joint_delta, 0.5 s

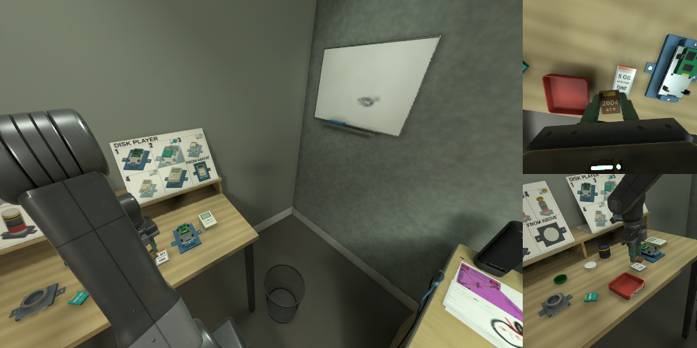R joints -14 31 99 0 50 0, 483 37 76, 0 -1 -100, 25 -97 1, 35. Torso joints 373. Camera -96 -54 659, 69 -52 -51, -60 -80 0

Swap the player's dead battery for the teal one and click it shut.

R368516527506456496489
